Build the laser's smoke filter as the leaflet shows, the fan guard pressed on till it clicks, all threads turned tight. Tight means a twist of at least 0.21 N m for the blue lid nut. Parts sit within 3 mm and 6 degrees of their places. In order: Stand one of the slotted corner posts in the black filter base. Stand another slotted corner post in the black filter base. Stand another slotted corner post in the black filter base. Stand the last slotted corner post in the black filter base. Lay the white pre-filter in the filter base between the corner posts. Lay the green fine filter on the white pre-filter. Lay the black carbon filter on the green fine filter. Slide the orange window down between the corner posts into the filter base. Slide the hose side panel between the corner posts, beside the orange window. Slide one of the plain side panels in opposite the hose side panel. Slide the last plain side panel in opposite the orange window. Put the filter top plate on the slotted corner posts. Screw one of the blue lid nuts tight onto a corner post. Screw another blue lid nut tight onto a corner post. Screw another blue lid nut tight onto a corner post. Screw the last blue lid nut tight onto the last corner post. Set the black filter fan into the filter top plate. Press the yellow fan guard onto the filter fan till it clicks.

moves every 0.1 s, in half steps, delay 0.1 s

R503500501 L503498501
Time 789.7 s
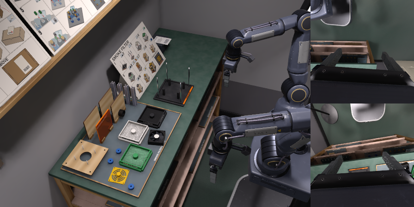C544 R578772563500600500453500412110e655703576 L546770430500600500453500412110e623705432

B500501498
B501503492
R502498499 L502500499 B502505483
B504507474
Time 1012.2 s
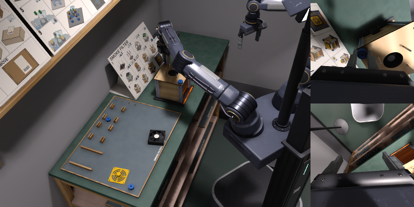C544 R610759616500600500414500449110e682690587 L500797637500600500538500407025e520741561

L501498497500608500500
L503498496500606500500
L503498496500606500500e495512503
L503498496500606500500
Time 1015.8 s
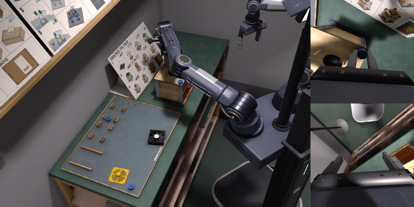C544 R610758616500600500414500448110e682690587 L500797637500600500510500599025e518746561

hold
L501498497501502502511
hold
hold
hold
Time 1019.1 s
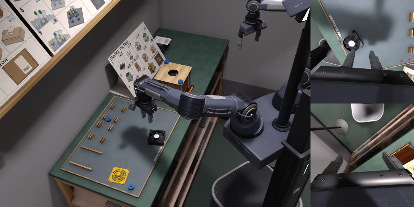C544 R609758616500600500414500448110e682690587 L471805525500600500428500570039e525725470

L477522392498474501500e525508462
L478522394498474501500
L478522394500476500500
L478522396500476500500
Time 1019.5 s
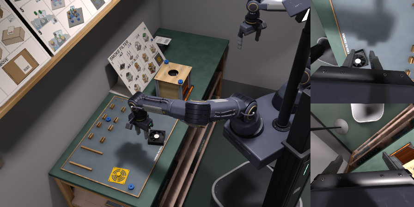C544 R609758616500600500414500448110e682690587 L466810503500600500417500555039e529727462

L478522394500476500500
L477522392498474501500e509528470
L478520394498474501500
L478522396500476500500
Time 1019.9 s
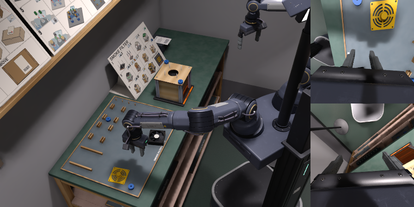C544 R609758616500600500414500448110e682690587 L460815481500600500408500539039e531733456

L478522394501476502500
L478522399499476503500
L480522407498478501500
L488530439498486501500
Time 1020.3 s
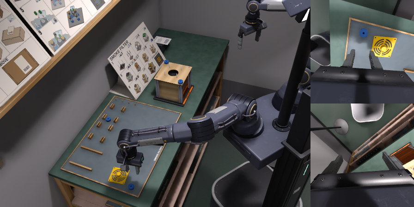C544 R610758616500600500414500449110e682690587 L454820459500600500403500522039e529741453

L496534475498494501500e494532492
L500522496
L502506499
hold
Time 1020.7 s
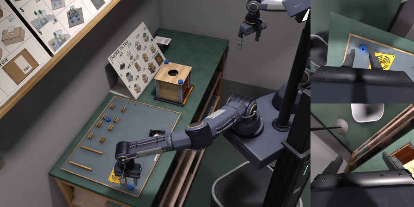C544 R610758616500600500414500449110e682690587 L453826453500600500402500518039e528745452

hold
hold
hold
L502498504
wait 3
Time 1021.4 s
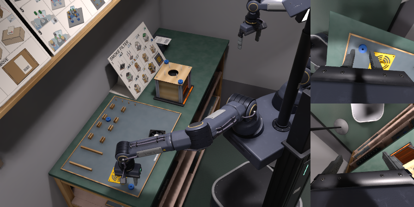C544 R610758616500600500414500449110e682690587 L453826454500600500402500518039e528745452

L500516500500502500500
L500534500500504500500
L500542500500504500500
L502536499
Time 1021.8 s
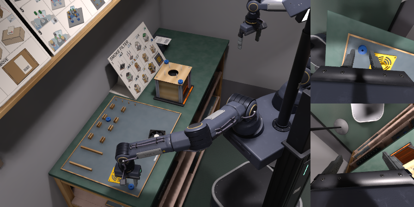C544 R609758616500600500414500449110e682690587 L453830454500600500402500520039e527748452

L503522501
hold
hold
L502498499500500500461
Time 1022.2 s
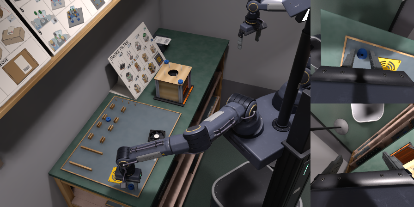C544 R610758616500600500414500449110e682690587 L453835454500600500402500520039e527750452

hold
hold
hold
hold
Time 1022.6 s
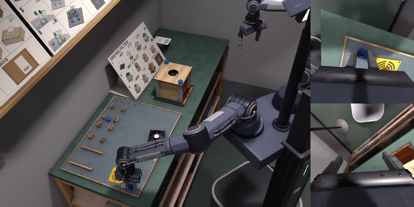C544 R610758616500600500414500449110e682690587 L453835453500600500402500520026e527750452

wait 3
L503474501
L506452508501498502500
L520446537501490502500
L534456568500482500500e521448505
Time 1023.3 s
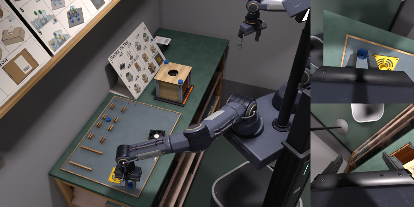C544 R609758616500600500414500448110e682690587 L453829455499600500402499519026e529744452

L542462591500476500500
L545468596502474499500
L546470598502474499500
L546470598502472499500
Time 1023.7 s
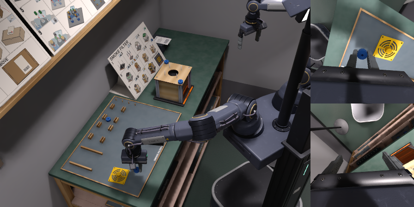C544 R610758616500600500414500449110e682690587 L462822473499600500400499502026e533731456

L546468600502472499500e508450532
L546470600502472499500e506454533
L546470600500474500500e504456537
L547470597500474500500
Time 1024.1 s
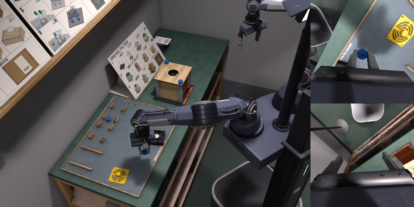C544 R609758616500600500414500449110e682690587 L472816494499600500402499482026e534720463

L547470597502474499500
L546470598502472499500
L545470596500472500500
L546470600500472500500e497474545
